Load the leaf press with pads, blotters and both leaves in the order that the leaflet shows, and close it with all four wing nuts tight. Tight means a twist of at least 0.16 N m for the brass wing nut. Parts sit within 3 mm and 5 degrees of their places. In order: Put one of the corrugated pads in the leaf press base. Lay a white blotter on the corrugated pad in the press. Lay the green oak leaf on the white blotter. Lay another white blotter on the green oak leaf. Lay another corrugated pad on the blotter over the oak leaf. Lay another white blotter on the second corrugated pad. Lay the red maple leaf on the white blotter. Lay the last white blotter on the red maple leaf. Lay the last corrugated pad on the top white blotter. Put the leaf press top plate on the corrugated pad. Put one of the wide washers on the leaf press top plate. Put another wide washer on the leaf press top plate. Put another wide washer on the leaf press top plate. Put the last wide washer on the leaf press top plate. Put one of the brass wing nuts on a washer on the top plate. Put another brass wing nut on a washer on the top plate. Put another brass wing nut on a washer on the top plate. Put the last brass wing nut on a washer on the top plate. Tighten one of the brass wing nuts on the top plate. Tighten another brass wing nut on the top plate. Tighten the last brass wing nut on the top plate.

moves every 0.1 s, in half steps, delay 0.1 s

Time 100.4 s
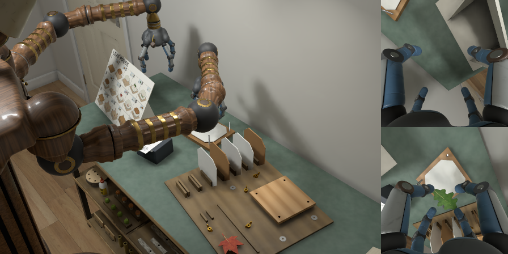C537 R506768627499600499573500432080t500452679i548500679m500552679r454500678e498698523 L450741696500600500428500430151t500586679i585500679m500415679r415500679e349675667

R500528506
R501510498
hold
hold
hold
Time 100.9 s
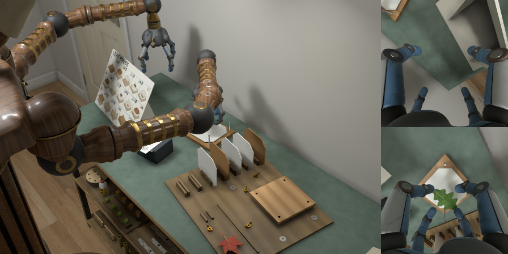C537 R506776630500600500569500428080t500452679i548500679m500552679r454500678e495702526 L450741696500600500428500430151t500586679i585500679m500415679r415500679e349675667

hold
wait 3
R499498496 L499496496
R500496494 L502496494
L502496494
hold
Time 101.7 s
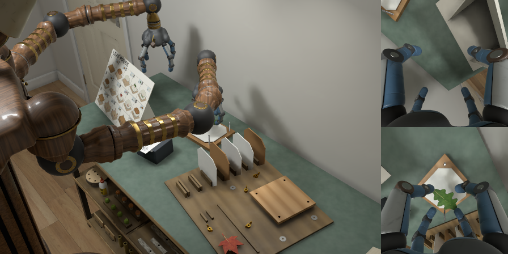C537 R506776630500600500569500428080t500452679i548500679m500552679r454500678e495702525 L450741696500600499428500430151t500586679i585500679m500415679r415500679e349675667

hold
R499526496
R501550492500498500500 L499498496
R499552491
R499538496
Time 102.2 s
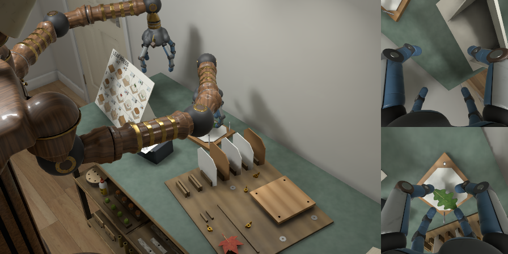C537 R506781629500600500570500428080t500452679i548500679m500552679r454500678e495705525 L450741696500600500428500430151t500586679i585500679m500415679r415500679e349675667

R499528497
R499520497
R499510497
R499506497
Rt500498500i502500500m500500499r497500501
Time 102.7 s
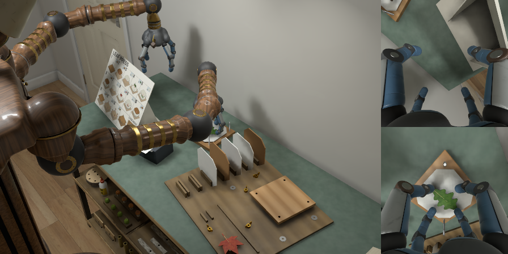C537 R506789629500600500570500429080t500452679i548500679m500552679r454500678e493709525 L450741696500600500428500430151t500586679i585500679m500415679r415500679e349675667

R499500496t500495500i505500500m500502500r493500501
Rt500493500i507500500m500504500r491500501
Rt500494500i506500500
Rm500503500
Rr498500500
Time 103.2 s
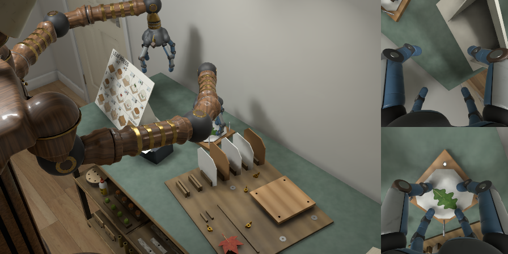C537 R507789629500600500570500429090t500445679i554500679m500555679r446500679e493710525 L450741696500600499428500430151t500586679i585500679m500415679r415500679e349675667

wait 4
R499496497
R499494497
R499488497
R499484497
R499486496
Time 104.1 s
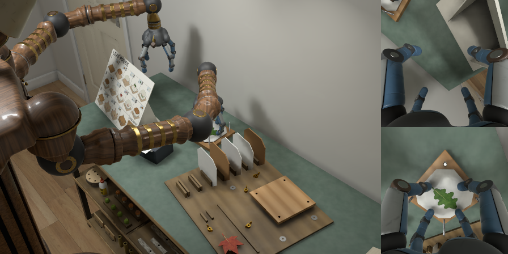C537 R506788629500600500570500429093t500444679i556500679m500556679r444500679e493709525 L450741696500600499428500430151t500586679i585500679m500415679r415500679e349675667

R499494496500498500500
hold
hold
hold
R499476497e499484510 L506474483497508497500
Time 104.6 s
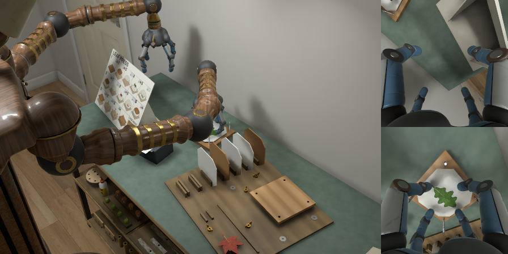C537 R506787629500600500571500429093t500444679i556500679m500556679r444500679e494709525 L450741696500600499428500430151t500586679i585500679m500415679r415500679e349675667

R499452496502496501500t500502500i497500500m500497500r503500500e506474502 L513452464491516495500
R501432484508468503500t500508500i491500500m500492500r509500500e521472478 L523438440486522491500
R502426469513438505500t500512500i488500500m500488500r513500500e532478456 L531440422483528488500
R506424458516426503500t500512500i488500500m500488500r513500500e537480437 L538448409482530485500
R504428451518424504500t500512500i487500500m500488500r513500500e536486434 L542460404482530485500
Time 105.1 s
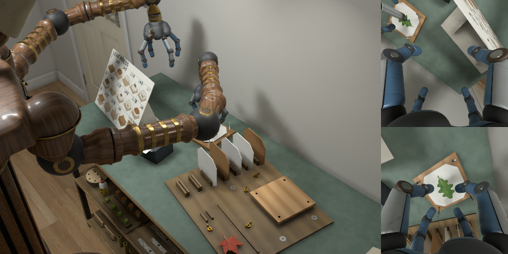C537 R507772625498600506589505454074t500454679i547500679m500548679r454500679e499703518 L457728682507599488416499446151t500586679i585500679m500415679r415500679e350673666

R506434445518424502500t500512500i487500500m500488500r513500500e534488427 L542472404483528483500
R507440439519424500500t500512500i487500500m500488500r513500500 L541480402483528483500
R507446432520424496500t500512500i487500499m500488500r514500499 L541488400481530481500
R506450428521424495500t500511500i492500499m500487500r507500499 L544494399482530479500e528542493
R508458422522424493500t500505500i494500500m500494500r506500500 L541502400484528480500e528540493
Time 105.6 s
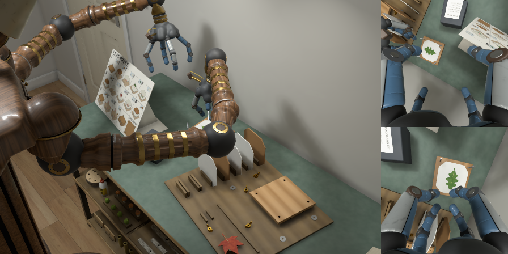C537 R508756610491598520597504525038t500472679i528500679m500530679r473500679e509700495 L469722655517594469405508471151t500586679i585500679m500415679r415500679e355679666

R507462420522426491500t500503500i496500500m500494499r503500500e513512409 L541506400486526478500e529548489
R508470418525426490500i498500499m500498498r503500499e507518407 L541514400485526476500e530558487
R506474417525426488500i498500500m500498500r502500500e501524407 L541520402485526476500e526562486
R506480415526428486500r501500500e494532407 L540532404486524474500e529570485
R506484415527428484500e487536409 L539540408486524472500e527576482
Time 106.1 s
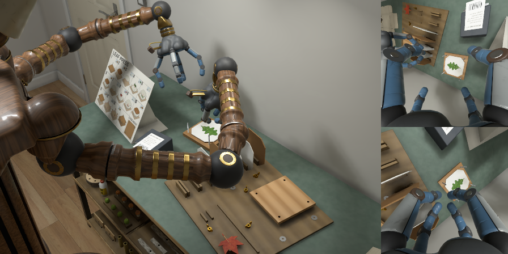C537 R510747589483593533557482580027t500477679i524500679m500523679r477500679e512704467 L481726627526584453404526494151t500586679i585500679m500415679r415500679e361691663

R506490415528430480500e480542411 L536550415488524473500e522582478
R504494415531430479500e475546413 L531558422488522473500e519584475
R505500413531432477500e468550415 L522556442491516478500
R504504415532434475500e463552419 L514546465493512483500
R504510417531436473500 L506524483495506490500
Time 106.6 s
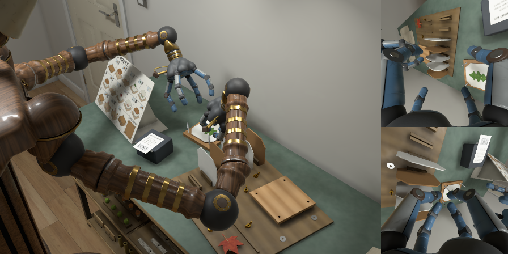C537 R512745566476586546492451587027t500477679i523500679m500523679r477500679e506716440 L491740607533573440412547509151t500586679i585500679m500415679r415500679e366711658

R502516420531438473500
R501522424531440471500
R502530427534442469500e445560445
R500538434534444469500
R497546442533446467500
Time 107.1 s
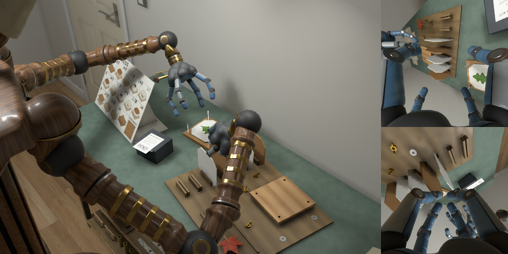C537 R513751545469577556436440547027t500477679i523500679m500523679r477500679e492732420 L491742606534571438414550509151t500586679i585500679m500415679r415500679e366715657

R494548456530454470500
R495542473523464476500
R496528488514478484500
R497512497
R496500499501498498500
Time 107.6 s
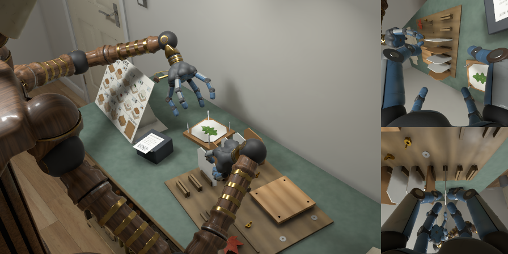C537 R513762537466570562414450509027t500477679i523500679m500523679r477500679e478747414 L491742606534571438414550509151t500586679i585500679m500415679r415500679e366715657

hold
R498498499
Re508490501
hold
hold
hold
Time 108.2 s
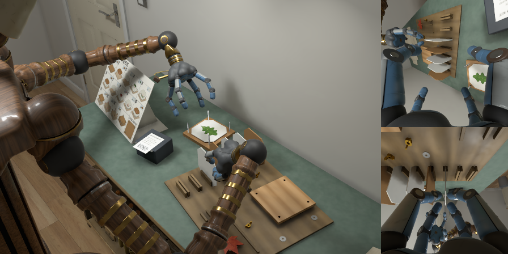C537 R513762536465570562414450509027t500477679i523500679m500523679r477500679e479746413 L491742606534571438414550509151t500586679i585500679m500415679r415500679e366715657

hold
L496500501
R495498502 L495500502
L494500504
hold
R497498501
hold
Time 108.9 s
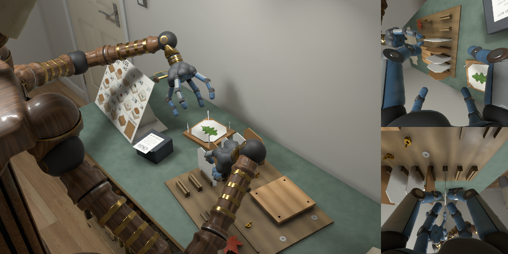C537 R512762537465570562414450509027t500477679i523500679m500523679r477500679e478747413 L491742606534571438414550509151t500586679i585500679m500415679r415500679e365716657

hold
R494504500
R490512503
R488520511
R487522519
R487518519
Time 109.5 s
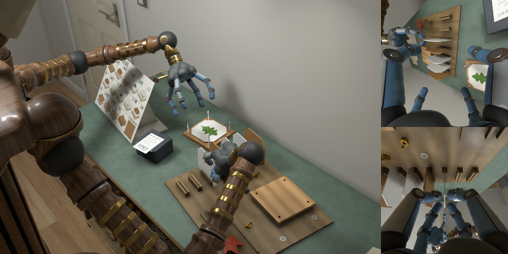C537 R511765538465570562414450509027t500477679i523500679m500523679r477500679e477748414 L491742606534571438414550509151t500586679i585500679m500415679r415500679e365716657

R489512513t500502500i497500500m500497500r503500500
R494506506t500505500i494500500m500494500r505500500
Rt500505500r506500500
Rt500505500i494500500m500494500r506500500
Rt500505500i494500500m500494500r506500500
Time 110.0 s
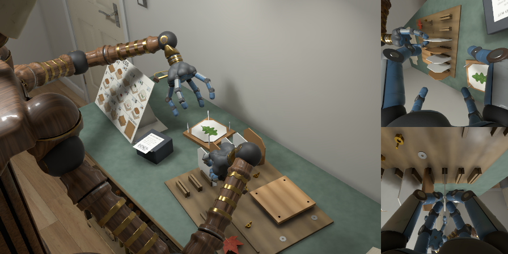C537 R510768541465570562414450509017t500482679i518500679m500518679r482500679e477751416 L491742606534571438414550509151t500586679i585500679m500415679r415500679e365716657

Rt500505500i494500500m500494500r506500500
Rt500505500i493500499m500493499r506500499
Rt500506500i498500499m500498499r502500499
Rt500503498i494500497m500494497r506500497
Rt500505496i490499494m499490494r510500494
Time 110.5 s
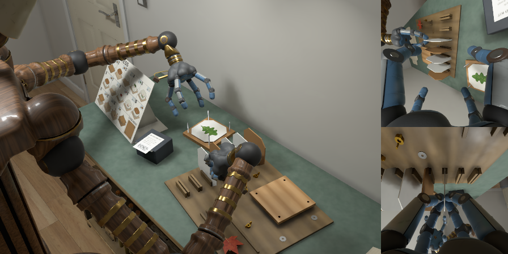C537 R510768541465570562414450509007t500487680i514501680m500514680r487500680e477750416 L491742606534571438414550509151t500586679i585500679m500415679r415500679e365716657

Rt500507494i485499491m499485491r514500492
Ri487499492m499487492
Rr512502493
hold
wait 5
R497486501
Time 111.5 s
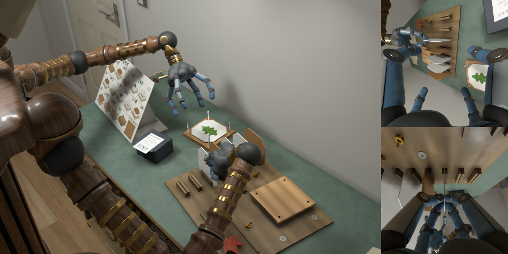C537 R510768541465570562414450509005t500487678i512500679m500512679r488499679e477751416 L491742606534571438414550509151t500586679i585500679m500415679r415500679e365716657

R497472501
R496452501
R495438502497502501500e530464500
R493432521490520516500i489498494r511503494e543454511
R491434545481540536500e550454526
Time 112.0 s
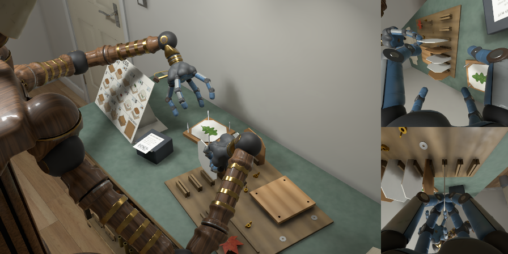C537 R509757542466571562415448513005t500487678i512500679m500512679r488499679e481746415 L491742606534571438414550509151t500586679i585500679m500415679r415500679e365716657

R488444564476550545500
R485456573475552546500
R483466579475554546500
R482470581477554547500e542468557
R482476583477554547500e539468558
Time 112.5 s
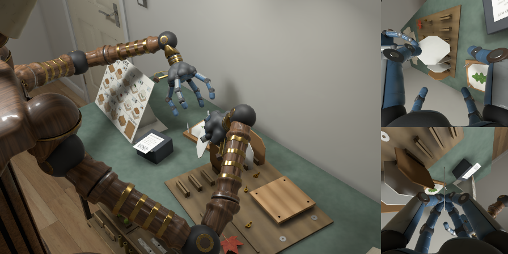C537 R506745560465571561459430559005t500487678i512500679m500512679r488499679e494734426 L491742606534571438414550509151t500586679i585500679m500415679r415500679e365716657

R484480583475554546500e537470564
R483484585475554546500e533474569
R484484583476552545500e529476567
R485486567481544536500e521480556
R488488547487532525500e513486541
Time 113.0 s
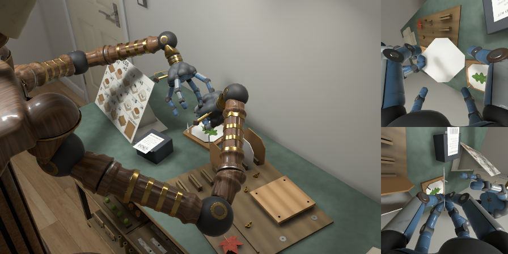C537 R502740583465571561523444579005t500487678i512500679m500512679r488499679e504725443 L491742606534571438414550509151t500586679i585500679m500415679r415500679e365716657

R492494523493518514500e507494523
R495496507
R500496500502502501500
R498498499
L498498499
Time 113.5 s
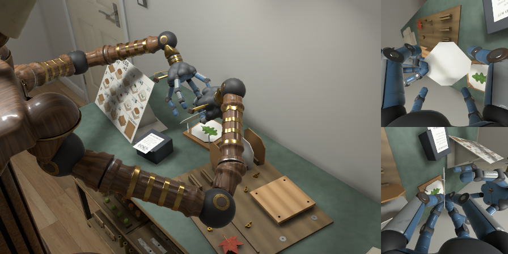C537 R501739588465571561537450578005t500487678i512500679m500512679r488499679e505723448 L491742606534571438414550509151t500586679i585500679m500415679r415500679e365715657

hold
hold
L508522490498498499500
Ri488497494m499489494r511504494 L517544481496496499500
L516542478
L510526484500498500500
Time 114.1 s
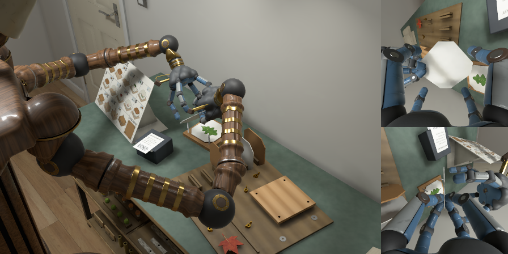C537 R501739588465571562537450578005t500487678i512500679m500512679r488499679e505723448 L493747604535570437414550507151t500586679i585500679m500415679r415500679e366719655

L505512487
L501508490
hold
hold
L496498499t500494500i497500500m500503500r503500500
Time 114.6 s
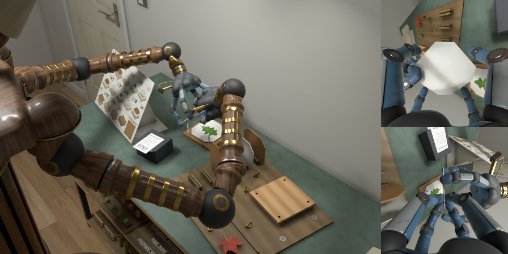C537 R501739588465571562537450578005t500487678i512500679m500512679r488500679e505723448 L495751601535570437414550507151t500586679i585500679m500415679r415500679e368721654

Lt500492500i492500500m500509500r508500500
L498498499t500494500i489500500m500511500r511500500
Lt500493500i495500500m500505500r505500500
Lt500504500i499500500r501500500
Lt500501500i495500500m500505500r505500500
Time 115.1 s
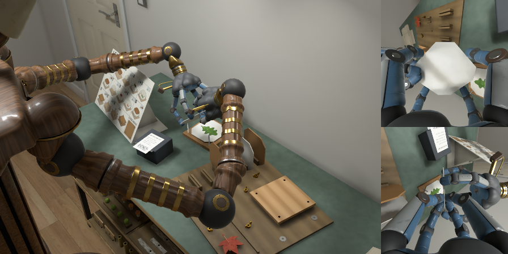C537 R501739588465571562537450578005t500487678i512500679m500512679r488500679e505723448 L496751601535570438414550507137t500579679i579500679m500422679r421500679e368721654

Lt500499500i493500500m500507500r507500500
Lt500496500i491500500m500509500r509500500
hold
Lr508499500
R498498499
Ri488497493m498488494r511504494 Lm500507500
hold
Rt500506497i491497495m498491495r508503496
Rt500502499i497499498m499497498r503501498
Rt500499500i501500500m500501500r499500500
Rt500499500i501500500m500501500r499500500
Rt500498500i502500500m500502500r498500500
Rt500498499i502500499m500502499r498501499
Rt500494499i507500499m499507499r493501499
Rt500492500i509500500m499510500r491501500
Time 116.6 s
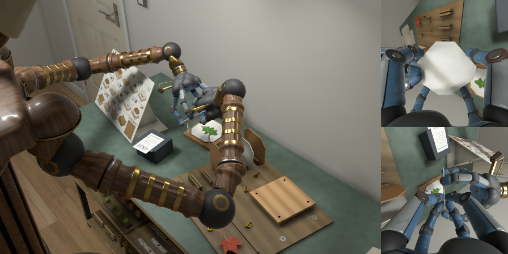C537 R501739588465571562537450578010t500485679i515500679m501514679r486499679e505724448 L496751601535570438414550507136t500580679i578500679m500424679r422501679e368721654

Rt500494501m499508500
Rm500504501
R498496499i501500500m500501500
R499492496
R502486488 L496500501
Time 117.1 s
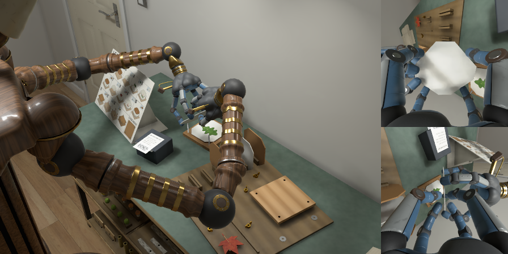C537 R501739588465571562537450578026t500477679i523500679m500523679r477500679e505723448 L496751601535570438414550507136t500580679i578501679m500424679r422501679e368721654

R511470474 L494506506
R518460460501496496500 L492512512501498503500
R527470442511476481500e495492466 L492522523507486517500e506478506
R536492426521458463500e486508455 L495530532512474532500e520454509
R540514421524448455500 L502532537515470537500e533446503
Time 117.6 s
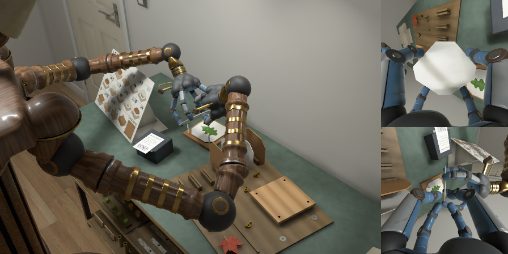C537 R506732579465571562528445579026t500477679i523500679m500523679r477500679e505721442 L494755604534573440411545504136t500580679i578501679m500424679r422501679e367720654

R538528422525446454500 L508532537517468538500
R536540426525446454500 L514528539517464536500
R533548429525448454500 L518528538520464533500
R529554434525448454500e470538470 L521526537521464531500
R528560438523446453500 L524526534522462529500
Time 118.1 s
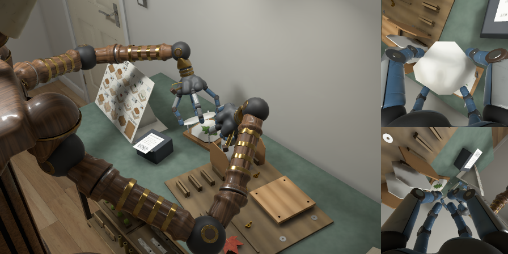C537 R517741558465570562464429560026t500477679i523500679m500523679r477500679e496732429 L497764615522590461404514478136t500580679i578501679m500424679r422501679e378707653

R526566443523446453500 L526528535524460528500e568458462
R521568452522450455500 L527528533525460526500e571462455
R511560470520458462500 L526530530526460522500e573472449
R503546484514470473500 L523534525527462520500
R498524495505484485500 L517530519523468514500
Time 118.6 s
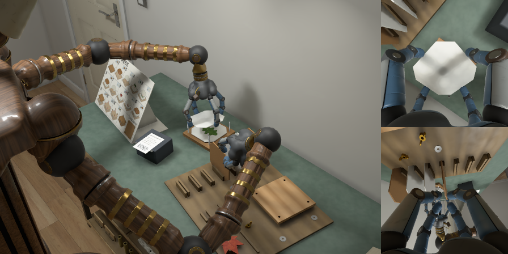C537 R524758544465570562418445516026t500477679i523500679m500523679r477500679e487742423 L504773625507599487417498444136t500580679i578501679m500424679r422501679e395697644

R496506499 L509522512518478508500
L500510506511490504500
hold
L496498501501500498500
R497498501
